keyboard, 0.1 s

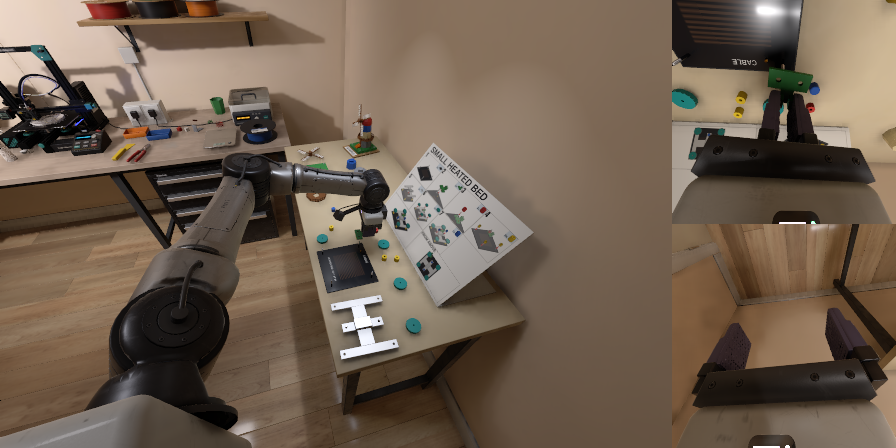R 218 524 -141, 0 100 0, -30 0 95, 94. L 103 587 563, 0 100 0, -12 0 99, 13. Base. Head 73 45. Camera 1461, 0 70 71, 100 0 0

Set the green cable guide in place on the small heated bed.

L> d1 f4 s1 q1 x12
